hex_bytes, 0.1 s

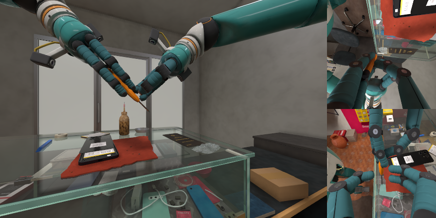R -52 -29 224, -67 69 -26, -35 1 94, 28, tips 0 -23 129, 12 22 131, -12 22 131. L -89 -48 233, 67 73 14, -30 9 95, 0, tips 0 -8 136, 12 -23 156, -12 -13 155. Base. Head -22 0. Camera 113, 0 0 100, 100 0 0

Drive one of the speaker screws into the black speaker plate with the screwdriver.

7FD7FA846800800800C79800800800800800800800800800800800800800800800FFF800800800800800800800800800800800800800800
